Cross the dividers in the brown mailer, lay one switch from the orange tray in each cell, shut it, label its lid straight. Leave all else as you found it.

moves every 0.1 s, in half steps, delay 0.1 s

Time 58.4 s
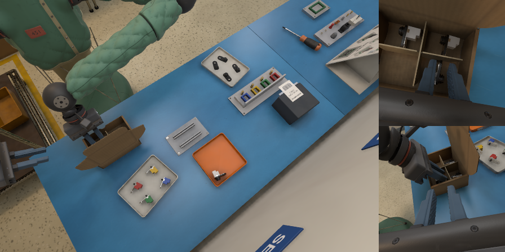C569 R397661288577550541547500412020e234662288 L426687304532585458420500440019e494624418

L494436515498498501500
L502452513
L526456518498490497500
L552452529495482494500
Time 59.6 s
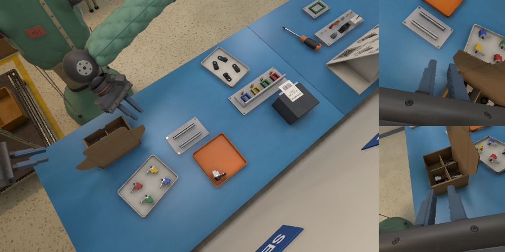C569 R397661288577550541547500412020e234662288 L466662322559576472456501410019e501610443

L604492494498464497500e502512489
L602498478497462500500e497518470
L591506461496464501500e490522450
L586512448497466502500e485524434
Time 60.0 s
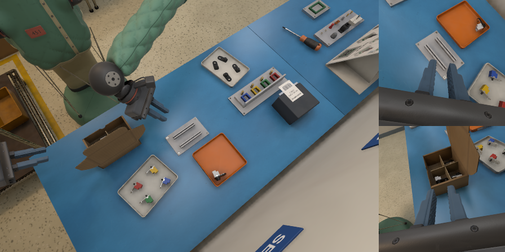C569 R397661288577550541547500412020e234662288 L491662318566575490486499401019e501612442

L572518436498470504500e478530418
L569522428499472506500e471534409
L564524422499474506500
L559524423498476507500
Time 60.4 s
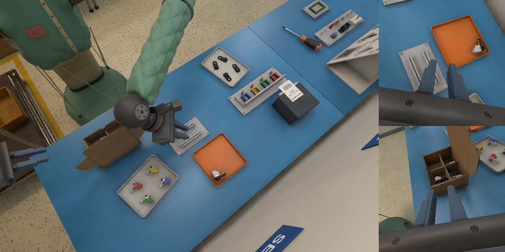C569 R397661288577550541547500412020e234662288 L506667302563577504509499400019e495618425

L556524422498476507500
L558524421498476507500
L555522423498476507500
L555522426498476507500
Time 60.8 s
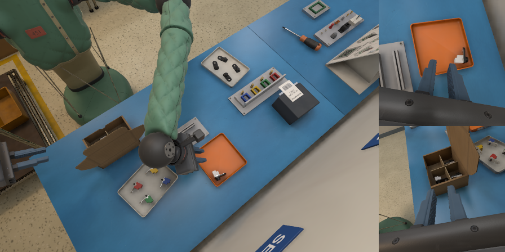C569 R397661288577550541547500412020e234662288 L519672285556581516528499404019e485627405

L543518437499482506500
L534514452500486503500
L519506476498492501500
hold
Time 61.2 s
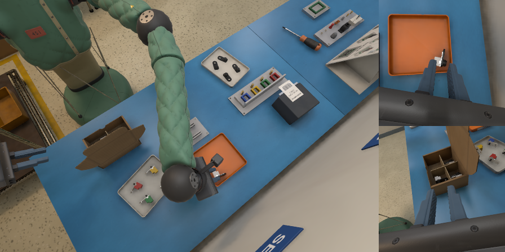C569 R397661288577550541547500412020e234662288 L527676275551583522539501408019e474634390

hold
hold
L512522506499504498500
L528546511
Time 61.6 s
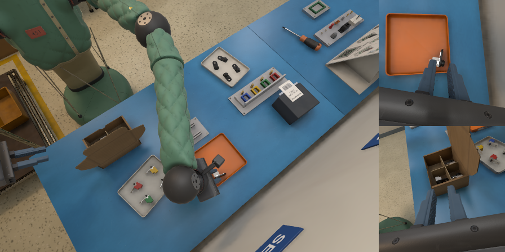C569 R397661288577550541547500412020e234662288 L528677275552583521538500407019e473635389

L538558514500504500500
L535554513
L525548513500502500500
L517536512
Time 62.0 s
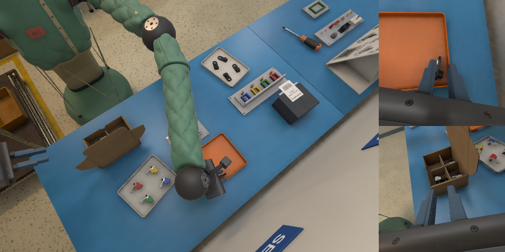C569 R397661288577550541547500412020e234662288 L535689276552583520536500407019e476640390

L507520510
L502504506
hold
hold
L501498504500500500480
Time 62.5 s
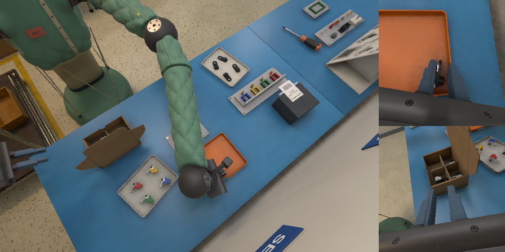C569 R397661288577550541547500412020e234662288 L536693277552583520536500407019e478643391

hold
hold
hold
hold
hold
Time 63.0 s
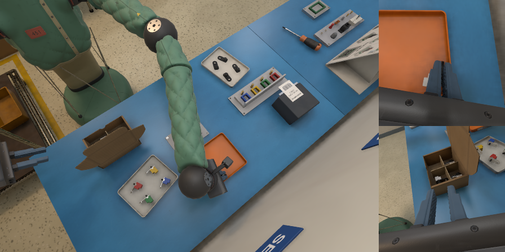C569 R397661288577550541547500412020e234662288 L537693277552583520536500407004e478643391

L497484502
L491458502
L484432502
L476418505500502500500
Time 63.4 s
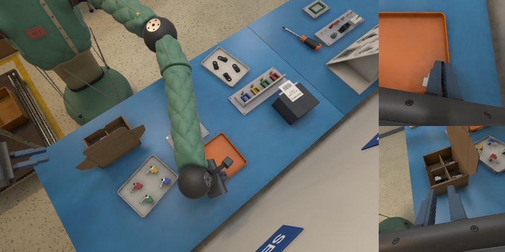C569 R397661288577550541547500412020e234662288 L536687277553583520536500407004e477639391

L472422519499508498500
L464440542499516496500
L461460565501520494500
L455476579501526494500e559464588
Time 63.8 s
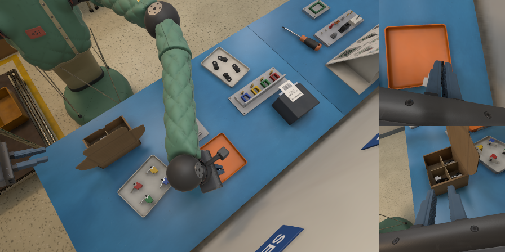C569 R397661288577550541547500412020e234662288 L529673283557581515528499404004e486628405

L451488585501528492500e556468593
L449492589501530492500
L446494588502530493500
L445492587501530494500
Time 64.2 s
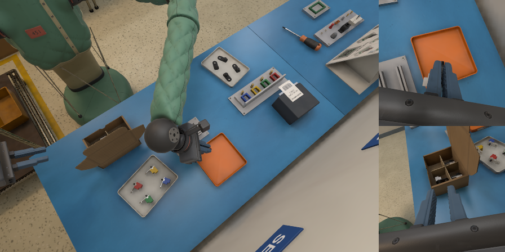C569 R397661288577550541547500412020e234662288 L519671298563577504509498400004e496621423

L440494580501532494500
L431496572502534496500e523490568
L424498562503534498500
L415498550504536499500
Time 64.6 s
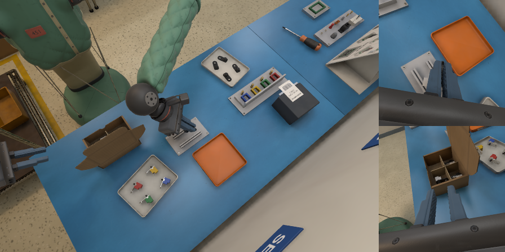C569 R397661288577550541547500412020e234662288 L506669315566574489485498401004e504617443

L408500537504536502500
L402502524505536504500
L398504512505536506500e498496497
L396506501506534508500
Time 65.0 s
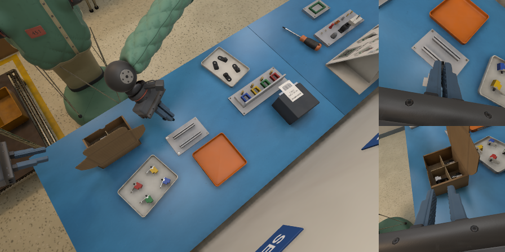C569 R397661288577550541547500412020e234662288 L487669323561575474459501409004e506616452

L392506494507534510500
L389508486506534511500
L392506484506534511500e487506457
L391506485506534511500e485504454
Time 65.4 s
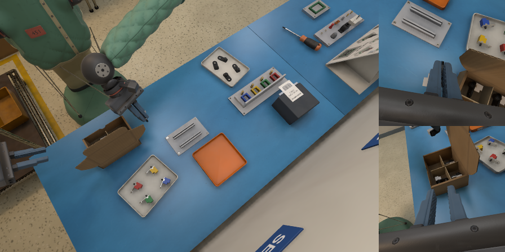C569 R397661288577550541547500412020e234662288 L464671321548580464438502422004e504615448

L402504486506530511500e486506455
L421504492506524508500
L445502494504516505500
L474500499500508503500
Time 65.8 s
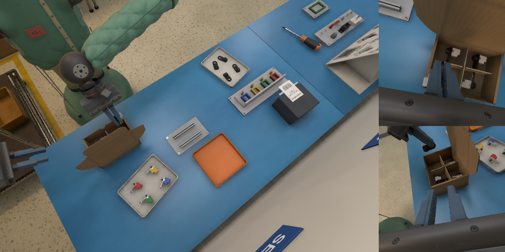C569 R397661288577550541547500412020e234662288 L443673318534584458422500437004e501615440

L494498502
hold
hold
L503522498
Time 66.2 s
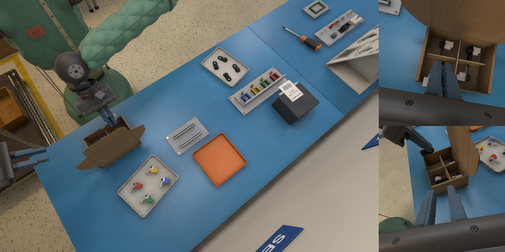C569 R397661288577550541547500412020e234662288 L440673317532585457420499440004e501615439

L505550494502500499500
L507562492
L506562495e503534478
L504554499e503530480
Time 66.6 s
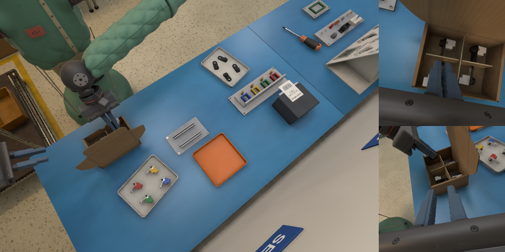C569 R397661288577550541547500412020e234662288 L441684315532585458420500440004e502621436

L500542500e502526483
L502528499
L505514496
hold
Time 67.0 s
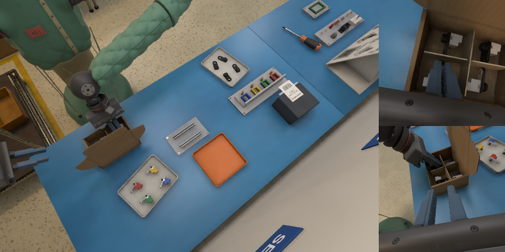C569 R397661288577550541547500412020e234662288 L441693314532585458420500440004e503625434

hold
hold
hold
hold
